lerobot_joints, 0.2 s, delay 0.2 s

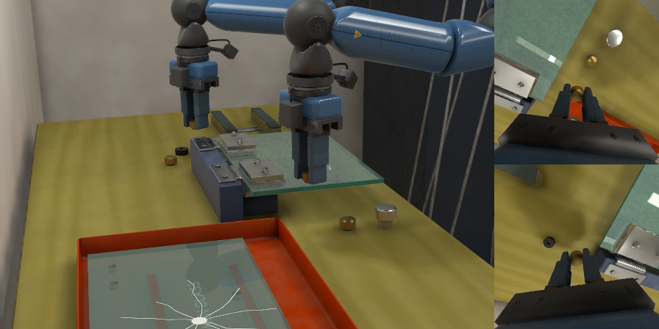R joints -1 13 84 0 -97 -31, 521 -208 85, 0 0 -100, -53 85 0, 25. L joints 0 -3 106 0 -103 20, 415 218 97, 0 0 -100, -35 94 0, 25. Torso joints 845. Base. Camera 747 1277 454, -21 -93 -30, -97 23 -3
{"right_j1.pos": -1.0, "right_j2.pos": 13.4, "right_j3.pos": 83.9, "right_j4.pos": 0.0, "right_j5.pos": -97.2, "right_j6.pos": -31.0, "right_grip.pos": 27, "left_j1.pos": 0.2, "left_j2.pos": -3.3, "left_j3.pos": 106.3, "left_j4.pos": -0.2, "left_j5.pos": -102.8, "left_j6.pos": 20.1, "left_grip.pos": 27, "t1.pos": 845.0, "forward.pos": 0.0, "left.pos": 0.0, "turn_left.pos": 0.0}

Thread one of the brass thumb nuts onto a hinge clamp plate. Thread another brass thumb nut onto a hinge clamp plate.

{"right_j1.pos": -2.4, "right_j2.pos": 12.4, "right_j3.pos": 89.7, "right_j4.pos": 0.0, "right_j5.pos": -102.0, "right_j6.pos": -46.7, "right_grip.pos": 14, "left_j1.pos": -4.6, "left_j2.pos": -1.2, "left_j3.pos": 108.1, "left_j4.pos": -0.3, "left_j5.pos": -106.8, "left_j6.pos": 37.3, "left_grip.pos": 13, "t1.pos": 845.0, "forward.pos": 0.0, "left.pos": -0.1, "turn_left.pos": 0.0}
